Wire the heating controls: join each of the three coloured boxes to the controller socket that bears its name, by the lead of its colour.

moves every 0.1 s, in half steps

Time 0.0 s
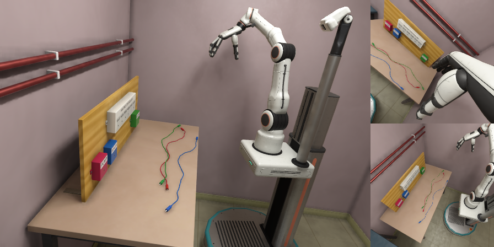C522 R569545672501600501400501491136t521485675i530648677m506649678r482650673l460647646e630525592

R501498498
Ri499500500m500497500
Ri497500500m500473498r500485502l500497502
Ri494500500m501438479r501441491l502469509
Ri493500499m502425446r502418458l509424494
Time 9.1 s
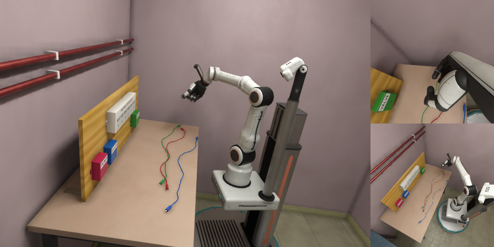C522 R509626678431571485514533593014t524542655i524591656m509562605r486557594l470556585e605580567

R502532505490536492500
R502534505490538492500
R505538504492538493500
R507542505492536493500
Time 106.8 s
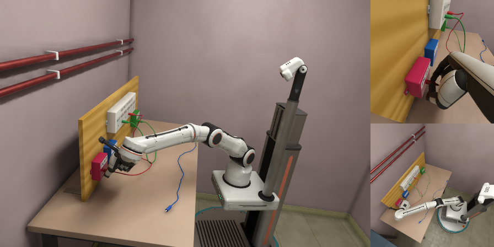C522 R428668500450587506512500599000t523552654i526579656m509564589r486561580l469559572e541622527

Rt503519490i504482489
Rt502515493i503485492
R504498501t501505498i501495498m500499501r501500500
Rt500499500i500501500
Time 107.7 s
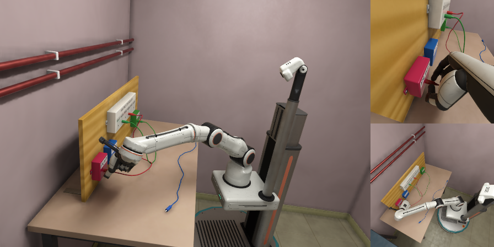C522 R429668500451587506512500599006t524547654i525585656m509563591r486560581l468558573e541622527

Rt500498500i499504500m500499508r500497508l501497507
Rm500500509r500498506l501499505
Rm500500508l502497505
Rm500500503r500500503l501498504
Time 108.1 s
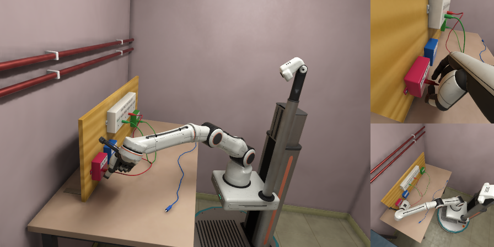C522 R429668500451587506512500599008t524546654i525588657m509562602r486558587l470555580e541622527

Rm499500503l501499504
Rt501500500m499500503r500500503
Rr500500503l501501502
R504494501t501497500i500502500r500500503l500501502
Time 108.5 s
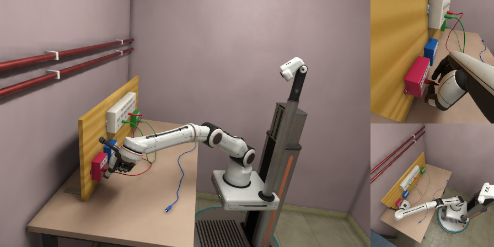C522 R429668500451587506512500599008t525546654i525589657m509562605r486558592l470555584e541622527

R517480500t500496500i500503500m500500501
R534464495499498502500r500499502
R553454483500494506500
R567454467498488510500
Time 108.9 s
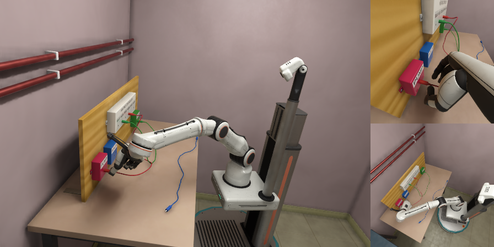C522 R437661497448585504509500600013t524542654i525591657m509562606r486557594l469556585e547614529

R571472449498482516500
R570494442497476520500
R569512444498472518500
R571516456498472516500
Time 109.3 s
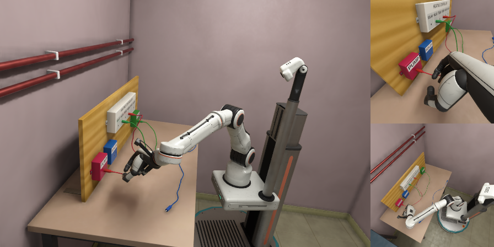C522 R451660484436577492490502599013t524542654i525591657m509562606r486557594l470556585e563599533

R577516470499470515500
R583514483502468511500
R589512494503466510500
R590512503504466506500
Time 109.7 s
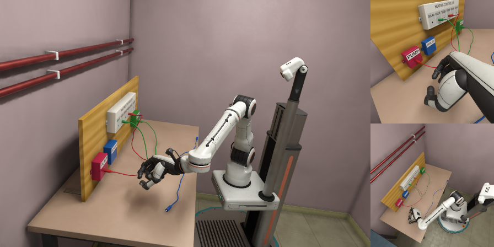C522 R469663480433570477465498594013t524542654i525591657m509562606r486557594l470556585e579588543

R590512511504466501500
R588512515504466499500
R581512518506466496500
R574512520507466492500
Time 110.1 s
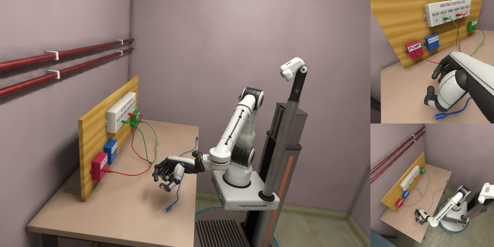C522 R488666482441571463442494581013t524542654i525591657m509562606r486557594l470556585e591581559

R564510523507468486500
R560510524508468484500
R554512522509470482500
R548518520511472483500
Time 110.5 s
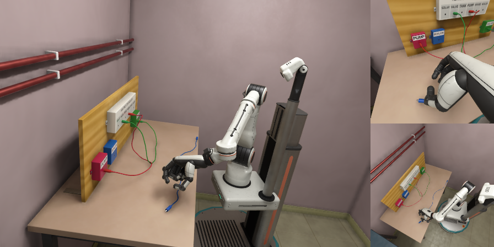C522 R501670486459580456425497566013t524542654i525591657m509562606r486557594l470556585e600579575

R540532512511472483500
R529544502510474484500
R513548492508482490500
R500540487504492495500
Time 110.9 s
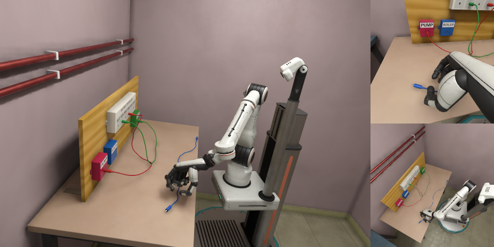C522 R507680485473586456415500553013t524542654i525591657m509562606r486557594l470556585e602579578

R496522492
R499506497
hold
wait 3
R497498501
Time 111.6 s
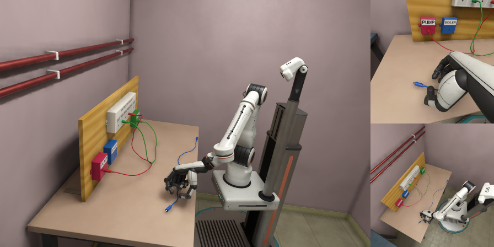C522 R507682484473586456415500552013t524542654i525591657m509562606r486557594l470556585e601579575

R497498503
hold
hold
hold
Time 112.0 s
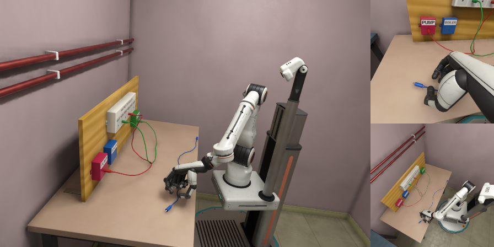C522 R506682484473586456415500552013t524542654i525591657m509562606r486557594l470556585e601579575

R493506491
R486514480
R479524471
R477528468
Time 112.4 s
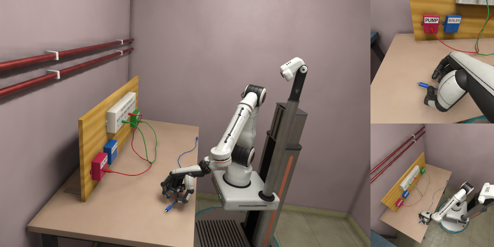C522 R503686479474586457415500553013t524542654i525591657m509562606r486557594l470556585e597579570

R480532472
R486532480
R493526491
R497518497
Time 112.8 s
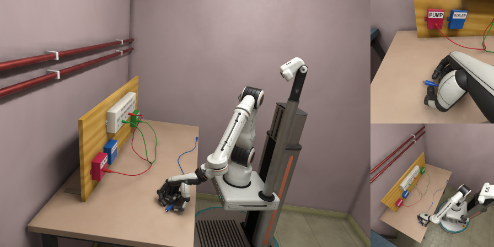C522 R500692475473586456415500553013t524542654i525591656m509562606r486557594l470556585e592581561

R500508500
hold
Ri499501501
hold
Rt500504501i500498501
Rt500505501i500496501
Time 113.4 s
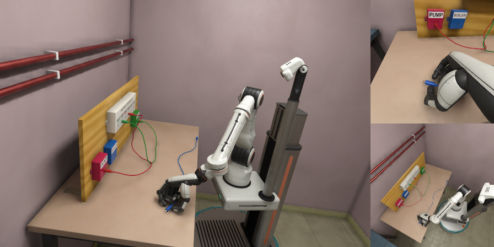C522 R500692475473586456415500553012t525543654i525591656m509562606r486557594l470556585e592581561

hold
Rt499503500i500496501
Ri500495501
Rt499502500i500495500
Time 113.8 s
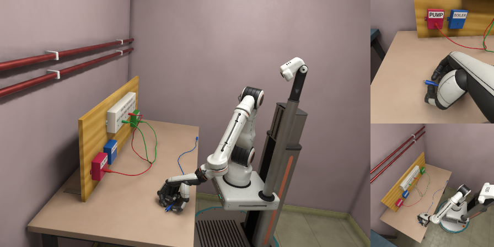C522 R500692475473586456415500552005t525548655i525586657m509561605r486557594l470556585e592581561

Rt500503500i501495500
Rt500503500i501495500
Rt499503500i500495500
Rt499499500i499500500
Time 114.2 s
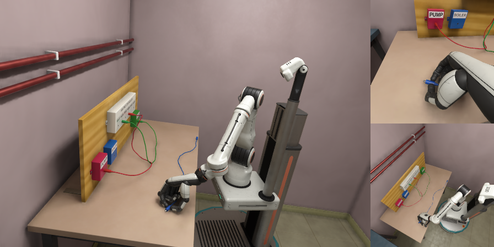C522 R500692475473586456415500552000t525550655i526581657m509561605r486557594l470556585e592581561

Rt500503498i500497498m500500498r500500498l501500499
Rt500506497i501494497m500499495r500500496l501500496
R501504503t501509496i502492496r500500496
Rm500500495r500500496l501501496
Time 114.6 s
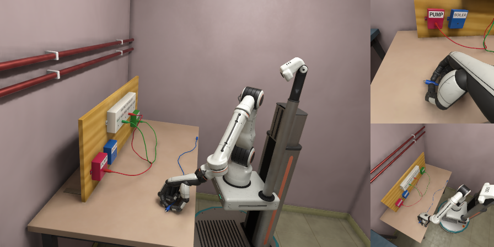C522 R500692475473586456415500552000t525551653i526579656m509561601r486557590l470556581e592581561

Rt500509497i501492497m500500495r500500496l501501496
Rm500500496r500500496
Rm500500496r500501496l500501497
R501500503t501508497m500500496r500501496l500501497
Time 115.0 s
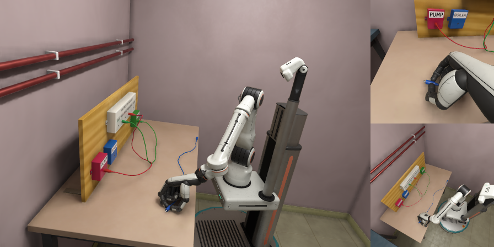C522 R500692475473586456415500552000t525551654i526579656m509561595r487557585l470557576e592581561

R501482504500502500500m500500496r499501496l500501497
R497456508499504502500m500501497r499501497l500501497
R491428514495512507500m500501497r499502498
R483418524491520512500t501504498i501495497m500502498r500502498l500501498
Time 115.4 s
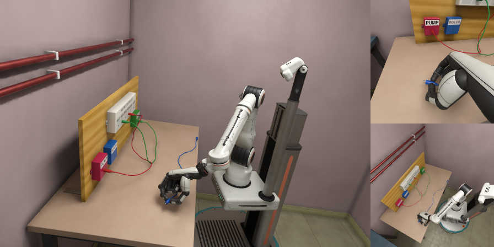C522 R498681477468584456418499558000t525551654i526579656m509562590r486559581l469559573e594580565

R476428530491526514500i501496498m500502498r500502498
R475446534492530516500r500502499
R473458535491532518500t500506498i501494497
R467464537493532519500t500507498
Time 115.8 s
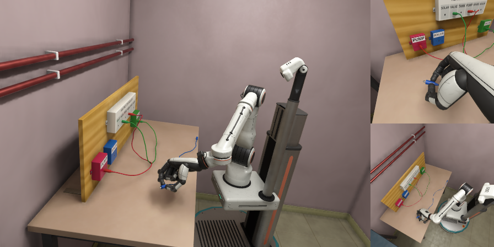C522 R491670484449576460433495574000t525551654i526579656m509564589r486561580l469559572e596580567

R461466543494534517500t500508497i501493496
R453468549495536513500t501509496i501492495
R443468558497536509500
R434470565498534506500i502491496
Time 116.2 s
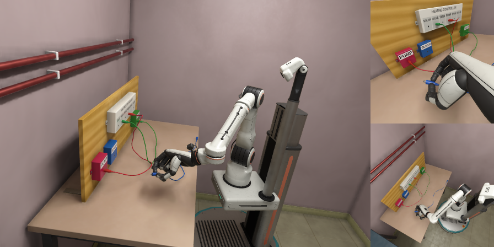C522 R480662496434570472454493589000t524551654i526579656m509564589r486561580l469559572e593580564

R430474570497534501500
R429480572498534495500
R432488571499534491500
R436496571498534489500
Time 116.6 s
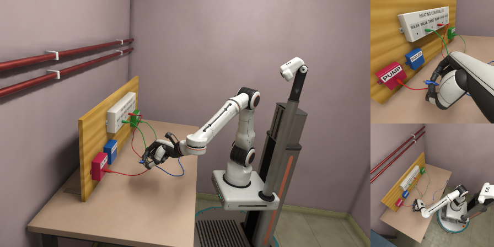C522 R465659512433573487477496597000t524551654i527579656m509564589r486561580l469559572e586582559

R445508569499534485500
R453514566500532483500
R452520561500532483500t502509497i501492496r499501499
R448524562498530482500t502510496i501491495
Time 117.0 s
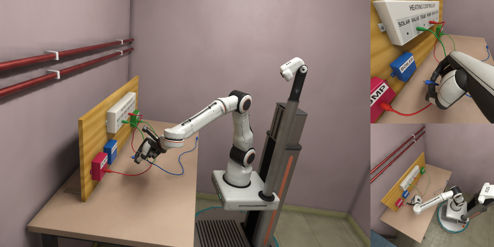C522 R455662524441581500498498600000t525551654i526579656m509564589r486561579l469559572e574586554

R435528555497526484500
R426526546498520489500
R434522529498512493500
R451514518
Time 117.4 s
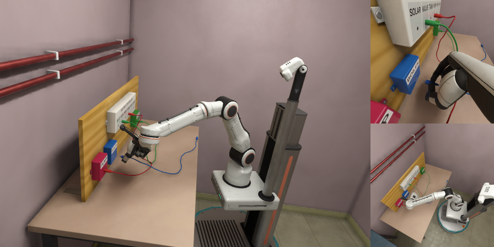C522 R440669534451587507514500599000t525551654i526579656m509564589r485561579l469559572e558594549

R478504507
R495498502
hold
R502496501499500502500t501506498i501494497
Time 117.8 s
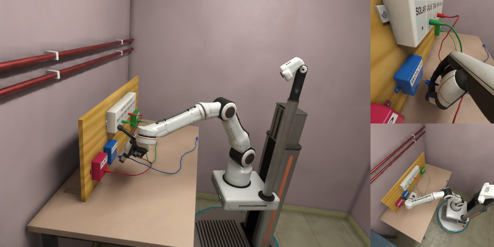C522 R438669535450586507514500599000t525551654i526579656m509564589r485561579l469559572e556596549

Rt501504499i501496498
R495494502500498500500
R489492502
R483494505499498497500
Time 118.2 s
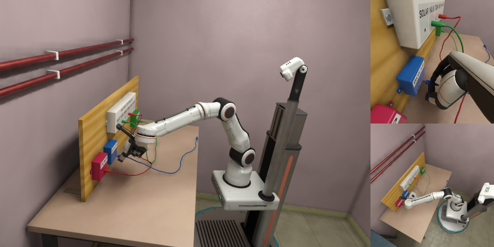C522 R436668535450586506513500599000t525551655i526579657m509564589r485561579l469559572e556596549

R483496505499498497500
R486496503
R493498502
R497498503
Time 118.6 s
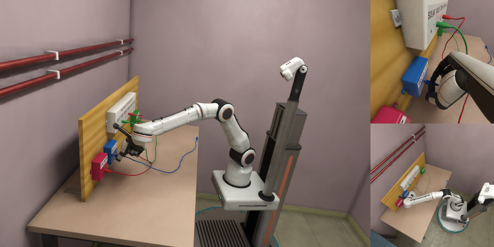C522 R434668535451587506512500599000t525551655i526579657m509564589r485561579l469559572e553598548

Rt501505498
Rt501506497i501494497
Rt501507497i501493497
Rt502510496i502490495m500500501r500500501l500500501
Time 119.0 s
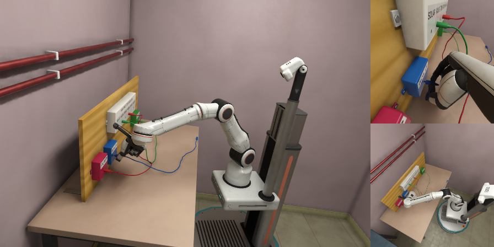C522 R433668535451587506512500599000t525551654i526579657m509564589r485561579l469559572e553598548

R499498502t503516492i503484491m500500502r500499502l501499502
R497498501t504523488i505478486r500499501
Rr500500499l501500500
Rt504524487i505478486m500500499
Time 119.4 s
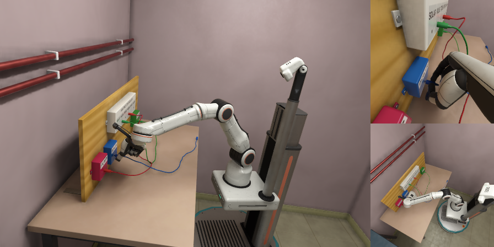C522 R433668535451587506512500599000t525552654i526579656m509564590r486560580l469559573e553598548

R499500504
R497500503r500501499
R495500502
R493498502
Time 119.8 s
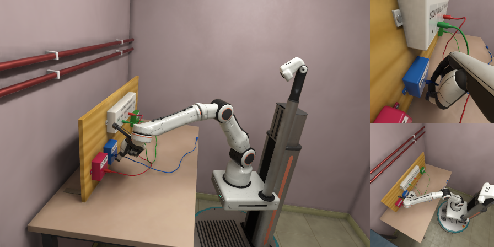C522 R433668535451587506512500599000t525552654i526579656m509564589r486561580l469559573e553598548

R490498503
R490498503
R490500503
R490500505
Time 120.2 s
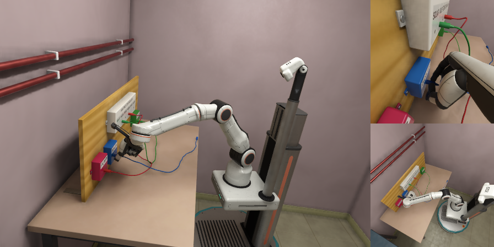C522 R432668535451587506512500599000t524552654i526579656m509564589r486561580l469559573e552599548

R486500503
R483500505
hold
hold
R490500503
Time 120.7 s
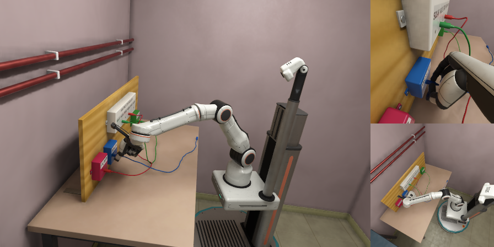C522 R431668535451587506512500599000t523552654i526579656m509564589r486561580l469559573e551599548

R497498501
R502498501
R506496500
hold
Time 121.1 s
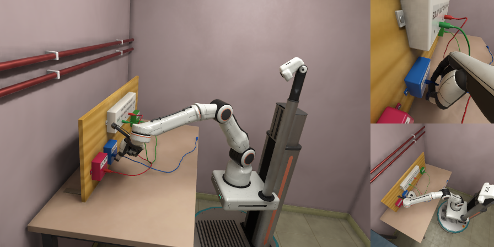C522 R432668535451587506512500599000t525552654i526579656m509564589r486561580l469559573e552599548

hold
Rt502521489i504480488l500500499
Rt501510495i502490495
Rt500499500i500499500l500500501
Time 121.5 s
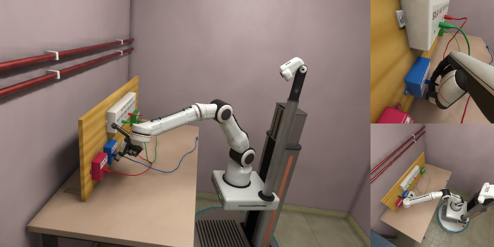C522 R432668535451587506512500599000t525552654i526579657m509564589r486561579l468559572e552599548

Ri499501500l500500501
Rt500498500i500501500
Rt500498499i500502499l501500500
Rt500497500i500503499
Rt500496500i499507499m500499506r500500504l500500503
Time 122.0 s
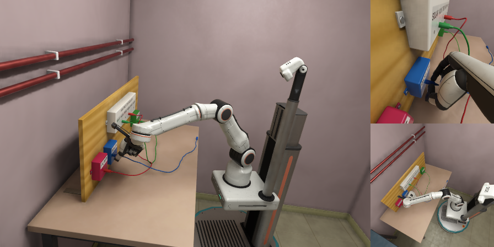C522 R432668535451587506512500599003t525549654i526583656m509564589r486561580l468559573e552599548

Rm500499508r500497508l501497507
Ri500503500m500500508r500498505l501498504
Rm500500508r500498507l501498506
Rm500500503r500498507l501499506
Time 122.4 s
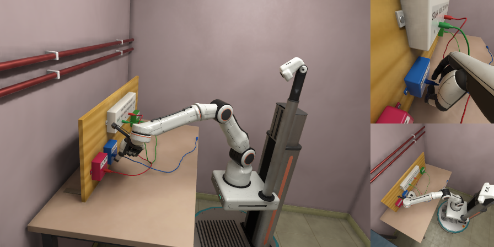C522 R432668535451587506512500599009t525545654i525588656m509563600r486559587l469556579e552599548

Rm500500503r500498505
Rm500500503r500500503
Rr500500501
Rm500500502r500500501
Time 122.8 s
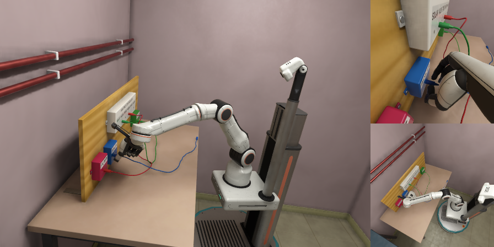C522 R432668535451587506512500599008t525545654i525588656m509562605r486557594l470556584e552599548

Rm500500502
hold
R504498501
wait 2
R504496501t500499500i499501500
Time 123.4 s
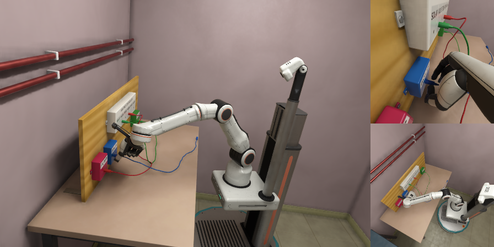C522 R432668535451587506512500599008t525545654i525588656m509562605r486557594l470556584e552598548

R518482502500502500500t500496500i499503500
R535464502501504503500
R560452505502506507500
R580448508505508510500
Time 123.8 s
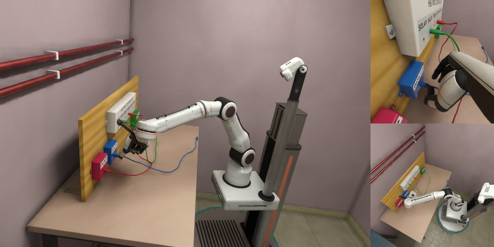C522 R439662535449586508514500599014t525542654i525591656m509562606r486557594l470556584e559594550

R595452513506514513500
R602462518507518517500
R605474521510520520500
R604482525511520521500
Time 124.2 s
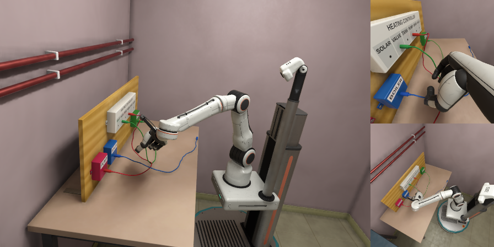C522 R460653539439577517525498597014t525542654i525591656m509562606r486557594l470556584e574585555

R602488528512524519500
R602490535510526519500
R597494544509530516500
R592498552508532513500
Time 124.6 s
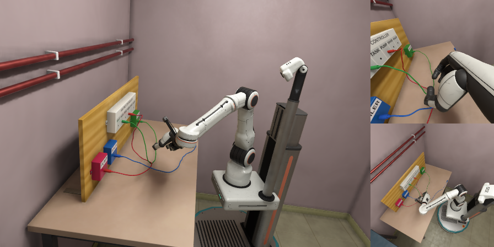C522 R481650547432566534542497591014t524542654i525591656m509562606r486557594l470556584e585582561

R583504558507534511500
R578506566503536510500
R569510574500538506500
R563512578496538505500
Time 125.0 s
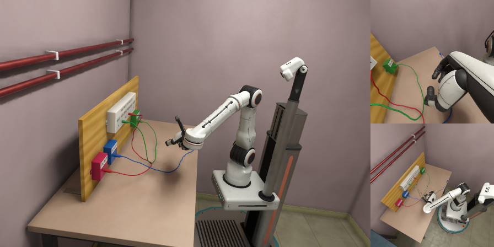C522 R499651562437559550563500578014t524542654i525591656m509562606r486557594l470556584e591580566

R557514582494538504500
R553514587494540504500
R548518590493540502500
R546518589492538499500
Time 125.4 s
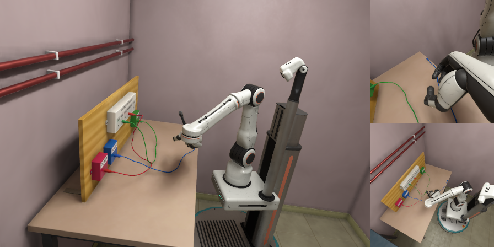C522 R511655581451560563581506558014t524542654i525591656m509562606r486557594l470556584e595579572

R546518591490536498500
R545520593491536497500
R541520592489536494500
R539520593488534493500
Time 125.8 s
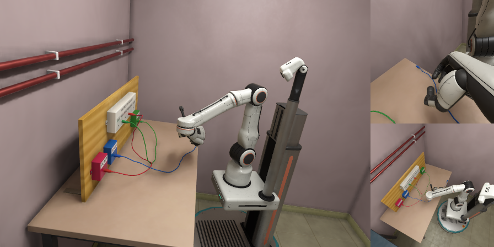C522 R521659600469566568593508535014t524542654i525591656m509562606r486557594l470556584e600579575

R538520595486532491500
R539522597484532490500
R536526596483532489500
R535528598483530489500
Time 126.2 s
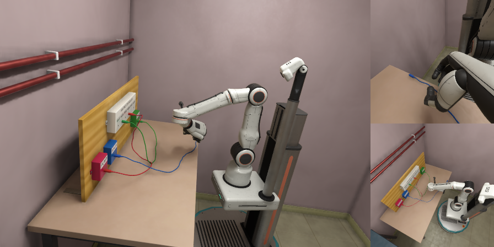C522 R531665621490576564599504511014t524542654i525591656m509562606r486557594l470556584e599579575

R533532597483528489500
R532536594482528491500
R527544591485524495500
R525550584489518496500
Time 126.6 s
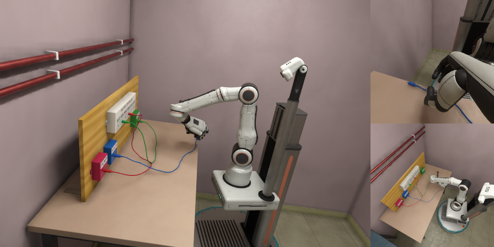C522 R538673640506584554600498491014t524542654i525591656m509562606r486557594l470556584e590580578

R519546560494510498500
R510536538498504499500
R504520518500502500500
hold
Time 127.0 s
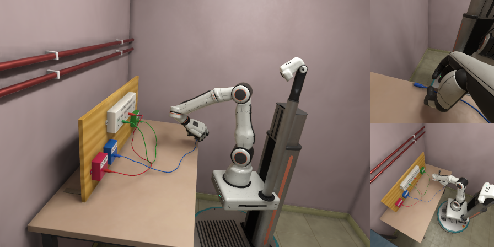C522 R541681649511586550599496486014t525542654i525591656m509562606r486557594l470556584e584581582

hold
hold
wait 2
R501500498
hold
